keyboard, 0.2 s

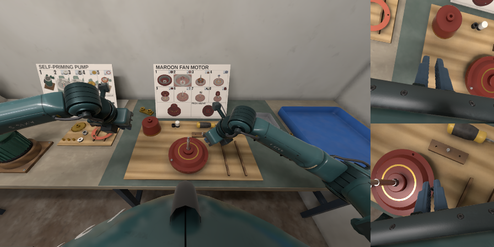R 97 424 340, -27 88 39, 81 -1 58, 8. L -222 351 339, 1 88 47, 100 0 -3, 13. Base. Head 0 45. Camera 1337, 0 70 71, 100 0 0

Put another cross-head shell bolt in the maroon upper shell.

R> a10 f11 s42 q5 x8
